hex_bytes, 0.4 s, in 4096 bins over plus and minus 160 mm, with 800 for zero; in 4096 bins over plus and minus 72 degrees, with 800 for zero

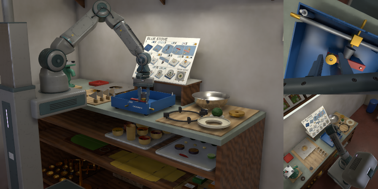R 9 436 1730, 0 100 0, -97 0 23, 36. Base. Camera 508, 0 23 97, 100 0 0

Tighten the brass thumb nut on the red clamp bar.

7FC8037FD7F67F8281ACC800800800
